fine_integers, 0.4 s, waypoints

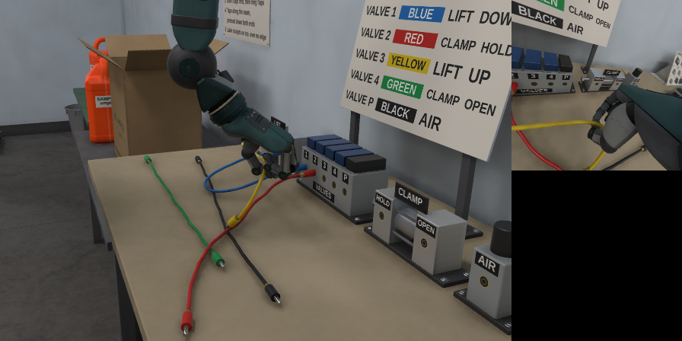R 508 -134 102, 18 24 -95, 73 -68 -3, 0, tips 17 41 108, 19 51 108, 7 44 67. Base. Camera 187 -928 406, 32 89 -32, 94 -34 1
50761,-13358,10168,-27191,-11826,-3955,0,1732,4061,10753,1915,5084,10820,684,4442,6677,0,0,0

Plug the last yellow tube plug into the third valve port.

50763,-18033,2729,-27873,-12042,-3784,11,1794,4538,10502,1999,4653,10562,675,4436,6706,-7,0,-2
